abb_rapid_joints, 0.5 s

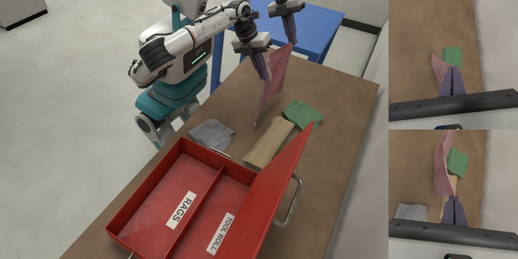R joints 139 23 -98 98 114 -78 -13, 451 -11 288, 44 19 -88, 90 -8 43, 2. L joints 141 49 -98 104 107 -95 -38, 458 228 313, 48 -1 -88, 88 -5 48, 3. Torso joints 286. Base. Camera 704 -803 904, -38 53 -76, 81 59 1
T_ROB_R: MoveAbsJ [139.1,22.8,-98.0,97.8,114.1,-77.6,-12.6], vmax, fine, tool0;
T_ROB_R: g_MoveTo 2.2;
T_ROB_L: MoveAbsJ [141.3,49.2,-97.6,104.2,107.1,-95.3,-37.8], vmax, fine, tool0;
T_ROB_L: g_MoveTo 2.9;
Set_torso [286.1];
Set_base [0.0,0.0,0.0];

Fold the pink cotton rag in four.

T_ROB_R: MoveAbsJ [143.3,15.7,-100.7,92.0,114.2,-85.5,-15.5], vmax, fine, tool0;
T_ROB_R: g_MoveTo 5.4;
T_ROB_L: MoveAbsJ [140.2,50.7,-98.2,105.5,105.7,-94.2,-38.1], vmax, fine, tool0;
T_ROB_L: g_MoveTo 5.5;
Set_base [-0.1,0.0,0.0];
